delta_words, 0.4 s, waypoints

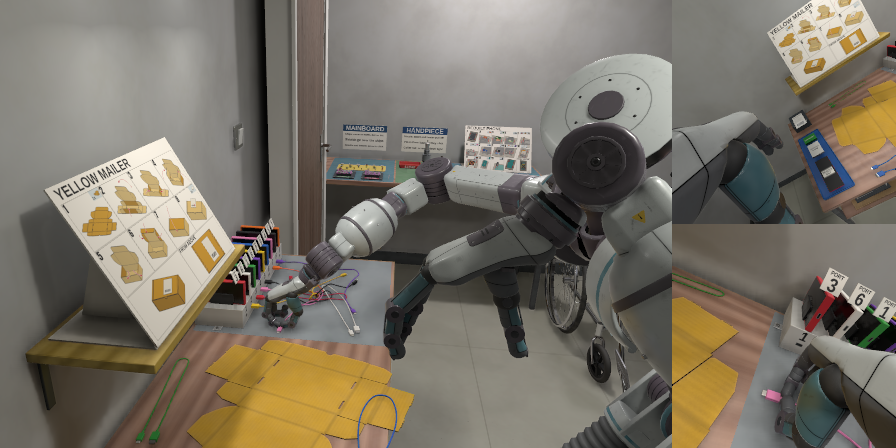R -146 828 1344, -4 99 -11, -95 0 31, 0, tips 24 50 132, 28 65 134, 9 54 85. L 153 346 538, 0 100 0, 100 0 -8, 119, tips 21 14 152, 30 -130 154, 6 -130 154. Base. Camera 825, 1 35 94, 100 -2 0

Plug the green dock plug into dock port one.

R right 18 up 19 near 8 tipaway 0t503519490i504482490m500500493 L right 0
